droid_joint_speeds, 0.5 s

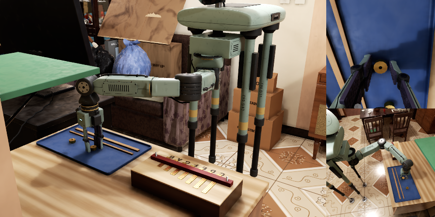R joints -23 99 91 90 -100 -89 -148, 742 -209 25, 0 0 -100, 99 -14 0, 35. Torso joints 616. Base. Camera 1513 684 612, -76 -55 -35, -59 81 0

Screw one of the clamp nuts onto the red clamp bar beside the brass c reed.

[0.00, 0.00, 0.00, 0.00, 0.00, 0.00, 0.00, 1.00, 0.000, 0.000, 0.000, 0.000]
